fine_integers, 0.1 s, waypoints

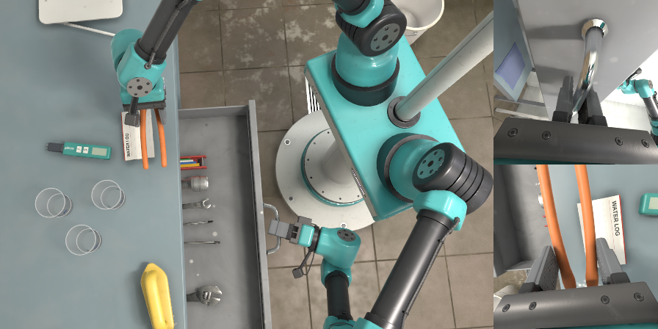R 596 -208 239, 14 45 -88, 96 -29 0, 53. L 414 143 51, 78 -63 -6, 5 -3 100, 11. Camera 519 184 1374, -8 -17 -98, -92 39 1
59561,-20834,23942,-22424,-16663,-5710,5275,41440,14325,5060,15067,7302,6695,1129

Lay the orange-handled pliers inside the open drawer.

55021,-13795,23941,-22749,-16220,-5956,4281,41072,14516,5060,15183,7195,6746,30
